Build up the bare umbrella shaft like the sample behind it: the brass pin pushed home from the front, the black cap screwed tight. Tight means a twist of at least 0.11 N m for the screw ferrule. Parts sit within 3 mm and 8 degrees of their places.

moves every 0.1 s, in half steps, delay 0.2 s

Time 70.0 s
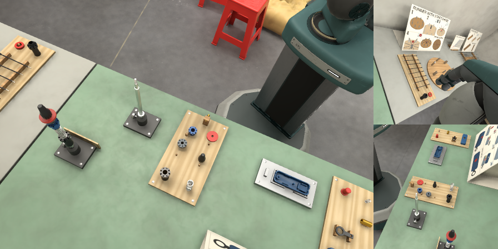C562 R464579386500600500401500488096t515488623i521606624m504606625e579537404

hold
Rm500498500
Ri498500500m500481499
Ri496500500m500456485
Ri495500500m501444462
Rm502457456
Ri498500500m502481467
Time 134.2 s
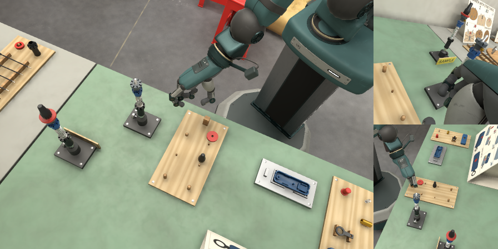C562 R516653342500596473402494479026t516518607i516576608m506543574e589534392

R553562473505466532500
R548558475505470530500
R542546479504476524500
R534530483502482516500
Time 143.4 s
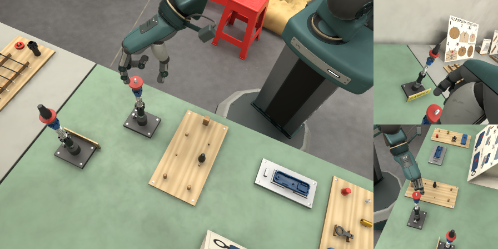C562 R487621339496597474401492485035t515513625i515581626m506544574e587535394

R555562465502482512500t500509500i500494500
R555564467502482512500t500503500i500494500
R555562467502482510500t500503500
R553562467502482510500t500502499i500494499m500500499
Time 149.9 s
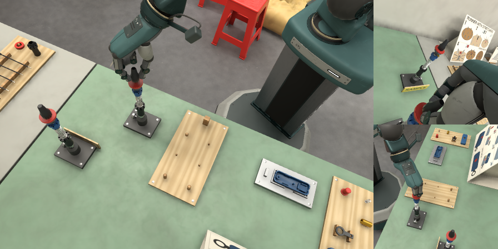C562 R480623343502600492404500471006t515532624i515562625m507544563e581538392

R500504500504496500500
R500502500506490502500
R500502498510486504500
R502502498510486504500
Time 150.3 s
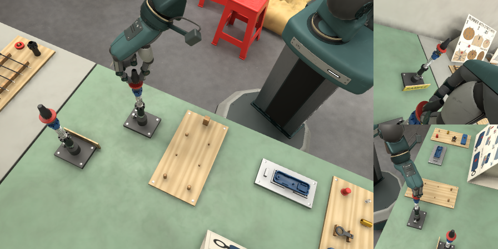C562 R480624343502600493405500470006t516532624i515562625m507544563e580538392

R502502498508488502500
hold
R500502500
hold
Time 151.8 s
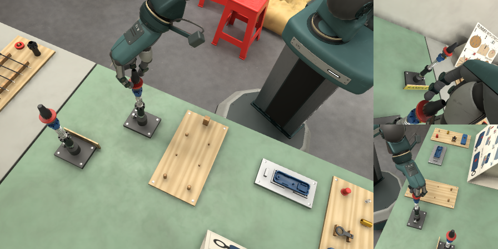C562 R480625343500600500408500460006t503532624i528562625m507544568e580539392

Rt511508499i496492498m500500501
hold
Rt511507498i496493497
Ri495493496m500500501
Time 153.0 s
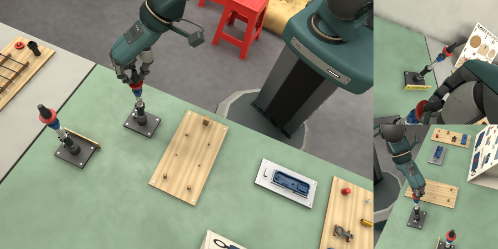C562 R480625343500600500408500460005t515532624i516562625m507544570e580539392

Rt497497500i503503500
Rt491500500i509500500
Rt486504500i513496500
Rt487506500i512494500
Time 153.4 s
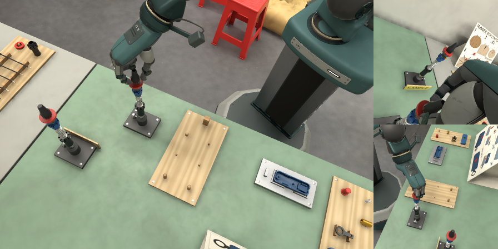C562 R480625343500600500408500460011t517529625i515566625m507544570e580539392

Rt494508499i505493499
Rt503510499i498490498
Rt509512498i494488496
Rt511508499i495491497
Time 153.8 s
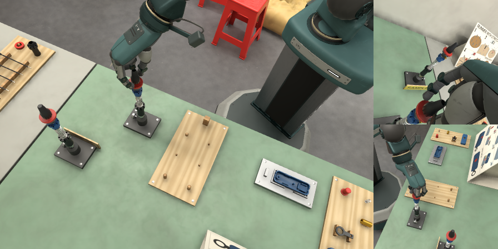C562 R480625343500600500408500460004t502533625i529561625m507544570e580539392

Ri496493498
Rt510507499i496493498
Rt510508498i495493497
Rt510509497i495492496
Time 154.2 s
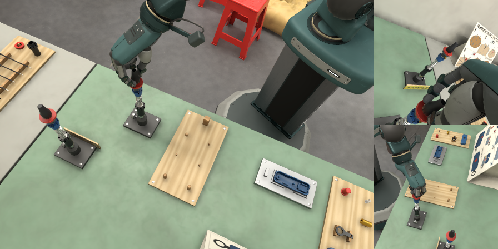C562 R480625343500600500408500460000t505536625i526557625m507544570e580539392

Rt511510496i495492496
Rt511511496i496491496
Ri496490496
Rt509512496i498489497
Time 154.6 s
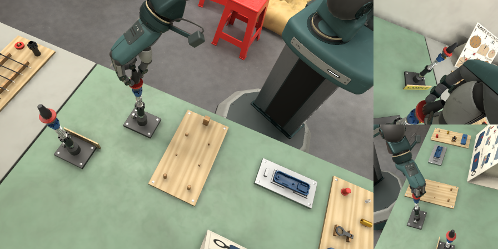C562 R480625343500600500408500460004t509533625i521560625m507544570e580539392

Rt504500500i497501500
Rt503498500i499503500
Rt502496500i499505500
Rt500497500i501503500
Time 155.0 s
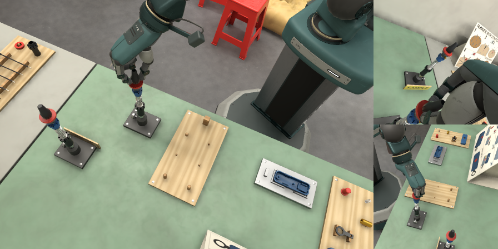C562 R480625343500600500408500460006t516532625i516562625m507544570e580539392

Rt493498500i506501500
Rt487502500i511497500
Rt486506500i513495500
Rt491507499i508494499
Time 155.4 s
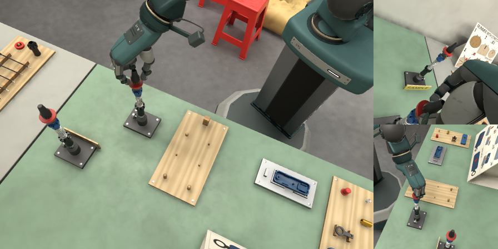C562 R480625343500600500408500460012t515528625i517566625m507544570e580539392

Rt500509499i501492499
Rt507511498i496489497
Rt509512498i494488497
Rt510508499i496493498
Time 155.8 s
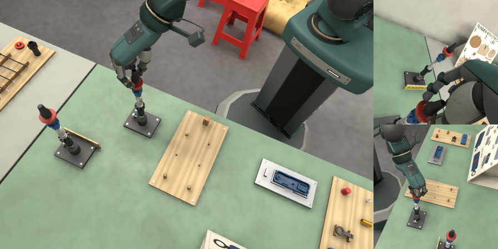C562 R480625343500600500408500460002t503535624i529559625m507544570e580539392

Ri496493498
Rt510508498i495493497
Rt511508498
Rt511509497i495492496
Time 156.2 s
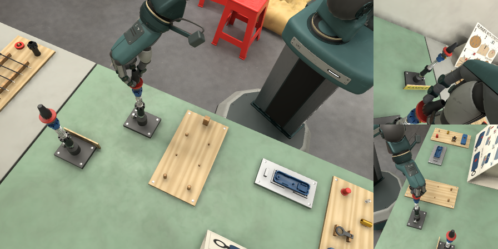C562 R480625343500600500408500460000t506536625i526557625m507544570e580539392

Rt511510496i495491496
Rt510512496i495490496
Rt509512496
hold
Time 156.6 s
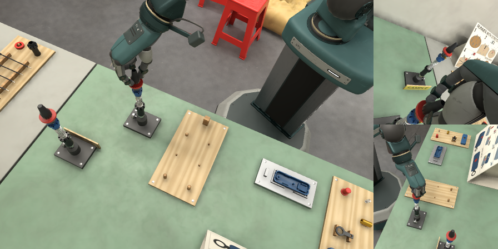C562 R480625343500600500408500460004t511533625i520560625m507544570e580539392

Rt503499500i499502500
Rt502496500i499505500
Rt501496500
Rt496497500i504503500
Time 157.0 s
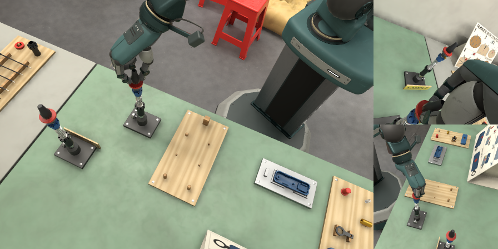C562 R480625343500600500408500460006t516532625i515562625m507544570e580539392

Rt489501500i510499500
Rt485505500i513496500
Rt488507500i510494500
Rt496508499i504492499
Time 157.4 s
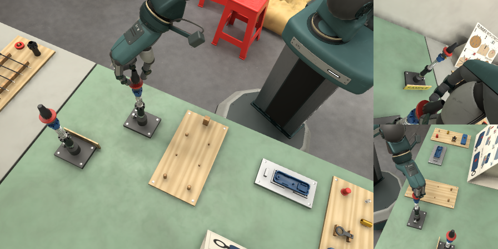C562 R480625343500600500408500460012t513528625i519566625m507544570e580539392

Rt505511499i498490498
Rt509512498i494488497
Rt511508499i495492498
hold
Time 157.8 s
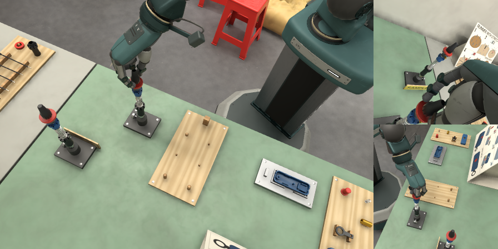C562 R480625343500600500408500460000t503536625i528557625m507544570e580539392

Rt510507498i496493497
Rt510508497i495493496
Rt511509497i495492496
Ri495492496
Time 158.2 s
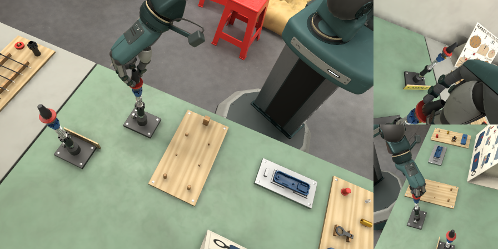C562 R480624343500600500408500460001t506535625i525557625m507544570e580539392

Rt510511496i496491496
Rt509512496i496490497
Rt508513496
Rt504500499i498501500
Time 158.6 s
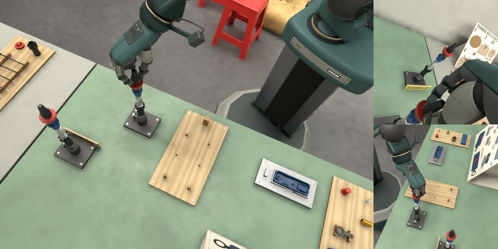C562 R480625343500600500408500460005t512533625i519561625m507544570e580539392

Rt503497500i500503500
Rt502496500i500505500
Rt498497500i502503500
Rt491499500i507501500
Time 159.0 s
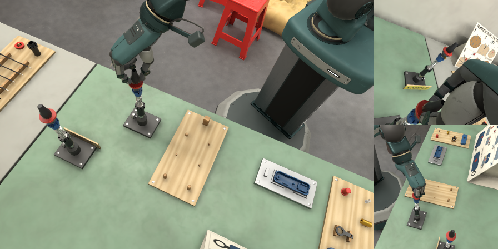C562 R480625343500600500408500460008t517531624i515563625m507544570e580539392

Rt486503500i511497500
Rt486506500i512494500
Rt493507499i507493499
Rt501510499i500491498
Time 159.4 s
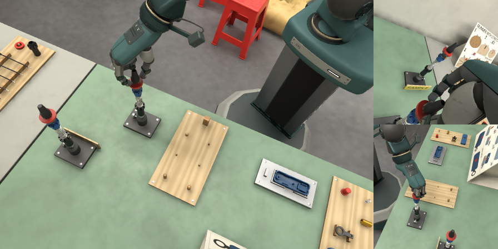C562 R480625343500600500408500460011t510529625i522565626m507544570e580539392

Rt508512498i495488497
Rt509512498i494489497
Rt510507499i496493498
Rt510507499i496493497
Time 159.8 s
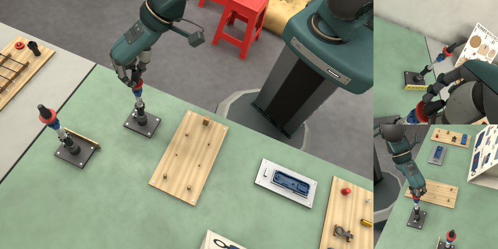C562 R480625343500600500408500460000t504537624i527556624m507544570e580539392

Rt511507498i496493497
Rt511508498i495493497
Rt511509497i495492497
Rt511510496i495491496
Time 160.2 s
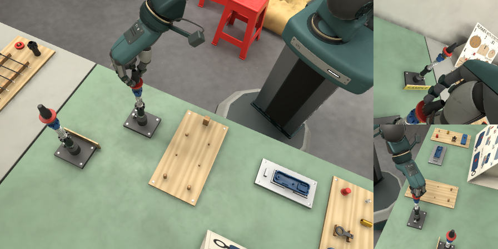C562 R480624343500600500408500460001t506535625i525558625m507544570e580539392

Rt510512496i496490496
Rt509512496
hold
Rt503498500i498503500
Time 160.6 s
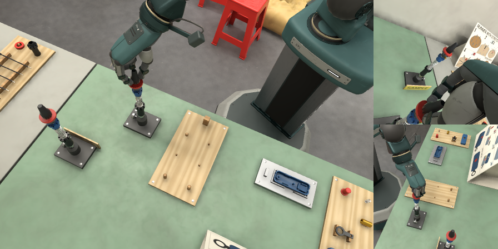C562 R480625343500600500408500460005t513532624i518561625m507544570e580539392

Rt503496500i499505500
Rt501496500
Rt495498500i505502500
Rt488501500i510499500
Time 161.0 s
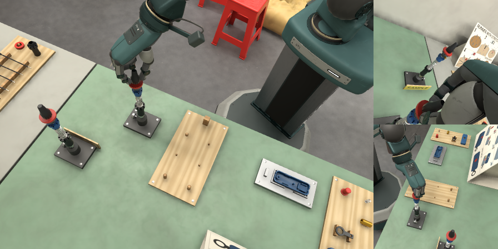C562 R480625343500600500408500460008t517530625i515564625m507544570e580539392

R500500500t485505500i513495500
Rt490507500i510494500
Rt498509499i503492499
Rt506511499i496489498
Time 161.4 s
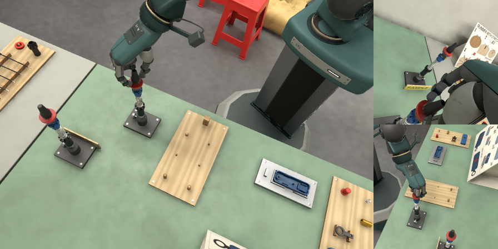C562 R480625343500600500408500460010t507530625i525564625m507544570e580539392

Rt509512498i494488496
Rt510508499i495492498
hold
Rt511508498i496493497
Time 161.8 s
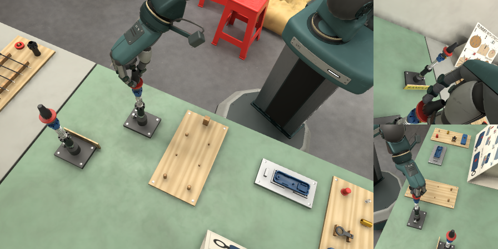C562 R480625343500600500408500460000t504536625i526556625m507544570e580539392

Ri495493496
Rt511509497i495492496
Rt511510496i495492496
Ri496490496
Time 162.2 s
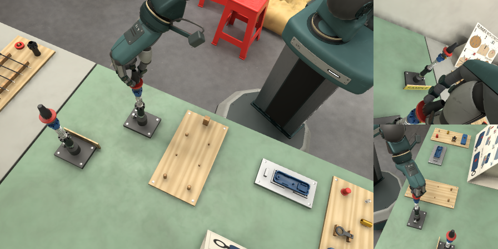C562 R480625343500600500408500460002t507534625i524558625m507544570e580539392

Rt509512496
Ri499489497
Rt504500500i498502500
Rt503496500i498504500
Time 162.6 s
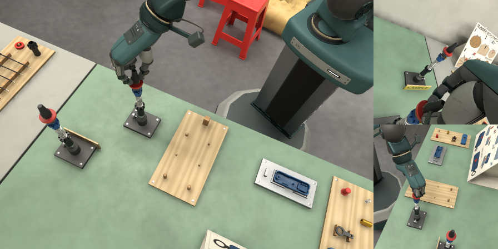C562 R480625343500600500408500460005t514532625i517561625m507544570e580539392

Ri499505500
Rt497497500i502503500
Rt490500500i508500500
Rt486504500i513496500
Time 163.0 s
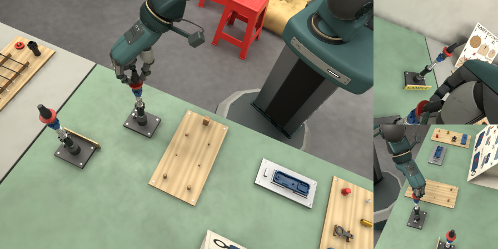C562 R480625343500600500408500460010t517529625i515565625m507544570e580539392

Rt487506500i512494500
Rt494508499i505493499
Rt503510499i498490498
Rt508512498i494488497
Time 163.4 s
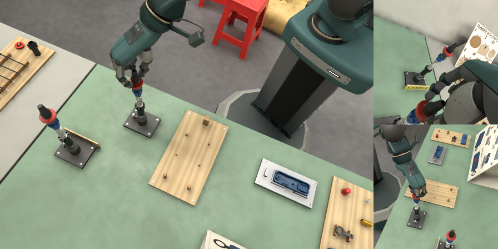C562 R480625343500600500408500460007t504531625i527563626m507544570e580539392

Rt511508499i495491498
hold
Rt510507498i496493497
Rt510508498
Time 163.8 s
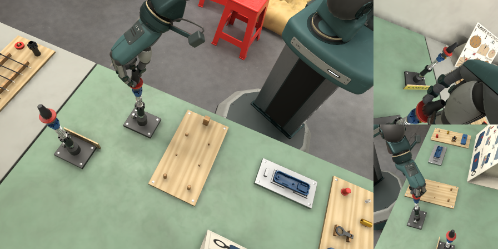C562 R480625343500600500408500460000t504537624i526556625m507544570e580539392

Rt510509497i495493496
Rt511510497i495492496
Rt511511496i495491496
Rt510512496i496490496
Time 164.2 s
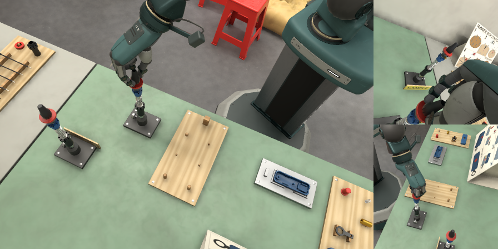C562 R480625343500600500408500460002t507534625i523558625m507544570e580539392

Ri498489497
Rt504500500i497501500
Rt503498500i499503500
Rt502496500i499505500
